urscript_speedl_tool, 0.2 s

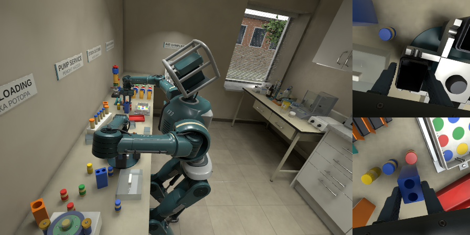R -348 658 1383, 1 100 0, 99 -1 -11, 37. L -213 657 720, 0 100 -1, -13 1 99, 53. Base. Camera 762, 7 48 88, 99 -14 0

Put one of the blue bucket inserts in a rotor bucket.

speedl(in_tool([0.000, 0.000, 0.000, 0.00, 0.00, 0.00]), a=5) # right
rq_move(182) # right
speedl(in_tool([0.000, 0.000, 0.000, 0.00, 0.00, 0.00]), a=5) # left
rq_move(133) # left
set_base([0.000, 0.000, 0.00])
